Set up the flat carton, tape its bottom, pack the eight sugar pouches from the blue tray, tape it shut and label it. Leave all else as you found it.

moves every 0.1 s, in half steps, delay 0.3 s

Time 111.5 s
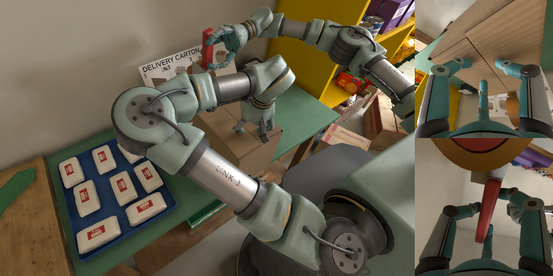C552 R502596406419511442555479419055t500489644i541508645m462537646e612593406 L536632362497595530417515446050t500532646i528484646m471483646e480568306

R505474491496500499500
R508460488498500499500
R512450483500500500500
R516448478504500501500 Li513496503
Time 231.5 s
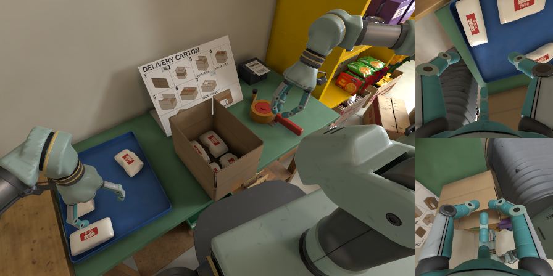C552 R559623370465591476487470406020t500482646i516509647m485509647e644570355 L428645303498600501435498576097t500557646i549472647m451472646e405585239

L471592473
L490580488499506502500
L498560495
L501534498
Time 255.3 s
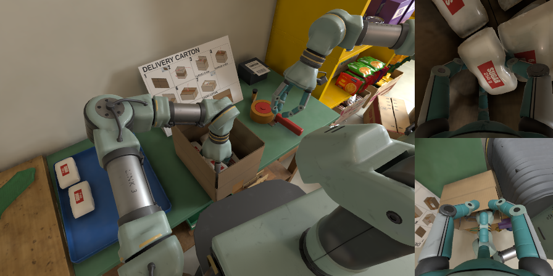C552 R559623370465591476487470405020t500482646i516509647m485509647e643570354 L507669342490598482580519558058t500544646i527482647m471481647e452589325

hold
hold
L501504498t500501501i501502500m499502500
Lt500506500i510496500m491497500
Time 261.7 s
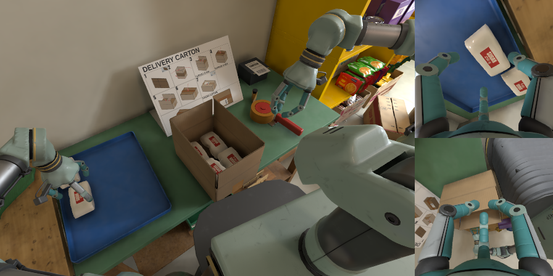C552 R559623370465591476487470406020t500482646i516509647m485509647e644570355 L398666326500600500409500458097t500556647i549472647m451472647e403597256

L496568501500482500500t500503500
L497568501
L500562500
L501554498
L503538497
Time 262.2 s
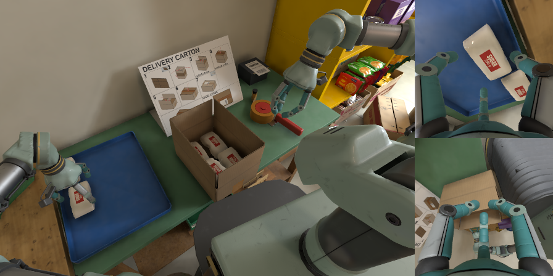C552 R559623370465591476487470406020t500482646i516509647m485509647e644570355 L398672326500600500412500453103t500560647i551470647m449470647e403599257

hold
L503506499
hold
hold
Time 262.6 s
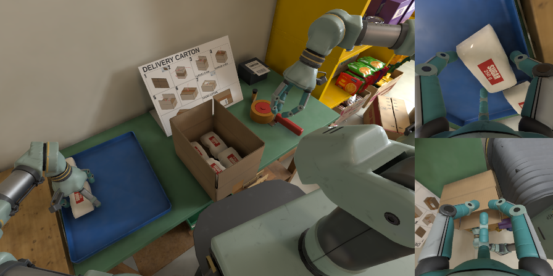C552 R559623370465591476487470406020t500482646i516509647m485509647e644570355 L397681326500600499413500451104t500560647i552470647m449470647e402604258

hold
Lt500494500i497502500m503502500
Lt500486500i490506500m510506500
Li490506500
Li490506500m510506500
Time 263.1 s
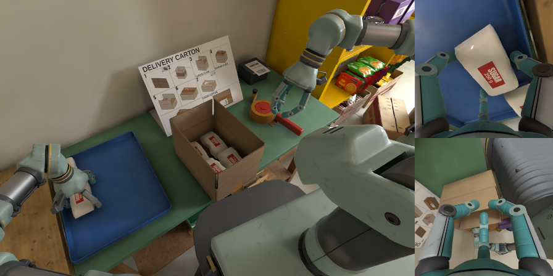C552 R559623370465591476487470406020t500482646i516509647m485509647e644570355 L397683326500600500413500451103t500560647i552470647m449470647e402604258

Li490506500m510506500
Lt500495500
Lt500490500i496503500m504503500
Lt500500499i496503500m505503500
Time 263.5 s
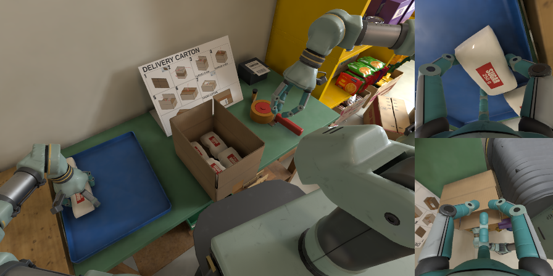C552 R559623370465591476487470406020t500482646i516509647m485509647e644570355 L397683326500600500413500451083t500549647i542475647m458475647e402604258

Lt500497499i496503499m505503499
Lt500492498i489507497m512508497
Lt500484498i483511495m518511495
Lt500484498i483511495m518511495
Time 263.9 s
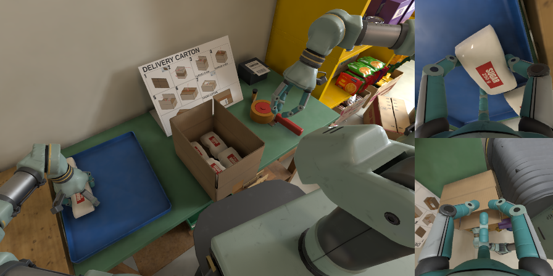C552 R559623370465591476487470406020t500482646i516509647m485509647e644570355 L397683326500600500413500451077t500549647i538477647m461477647e402604258

L501494498t500484497i485510495m517511495
L501484498t500486497i486509496
L501468498t500489498i491506498m509507498
L503436499t500492499i495504499m505504499
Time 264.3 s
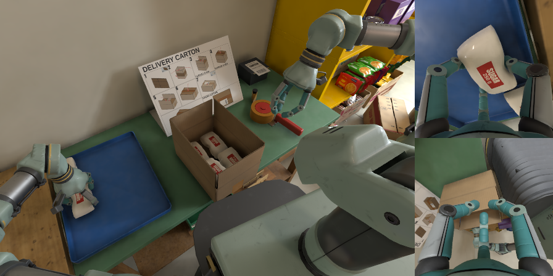C552 R559623370465591476487470406020t500482646i516509647m485509647e644570355 L397683326500600500413500451058t500542646i529482645m471481645e402604258

L504404501t500494500i497503500m502503500
L517382506t500495500i498503500m501502500
L534378512503500499500t500496500i499502500m501502500
L561386524503498499500i499502500m501502500e510448520
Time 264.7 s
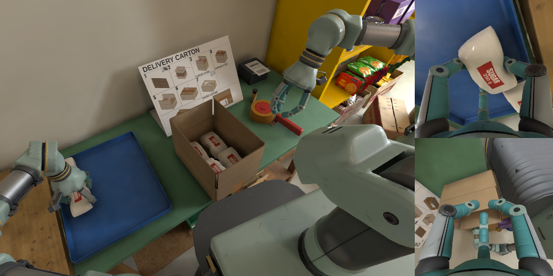C552 R558623370465591476487470406020t500482646i516509647m485509647e644570355 L397678326500600500413500451055t500541646i527483645m472482646e402603258

L587398535503498497500t500496500i499502500m501502500e513450530
L605408544505496498500t500496499m501502499e515452541
L617414548506496496500i499503499m501502499e518456551
L620416549506496496500t500496499m501502499
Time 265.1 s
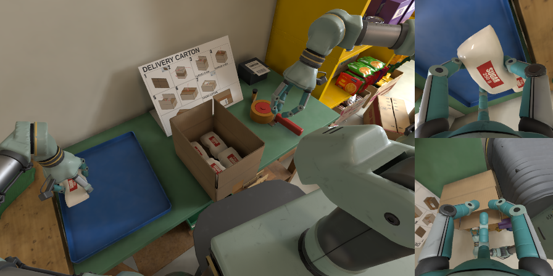C552 R559623370465591476487470406020t500482646i516509647m485509647e644570354 L403660328501600501413501450060t500543647i529481647m470481647e403596257

L621416548506496496500i499502499
L621418548506496496500m501502500
L621418548506496496500i499502500
L620420549506496496500
